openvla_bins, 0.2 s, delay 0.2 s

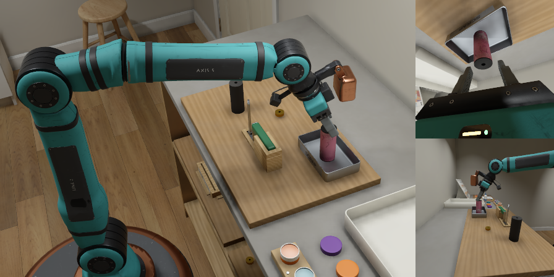R 307 -38 1363, 54 61 58, -8 -65 76, 57. Camera 1033, -10 -75 -65

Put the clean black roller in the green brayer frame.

98 108 151 128 115 117 133
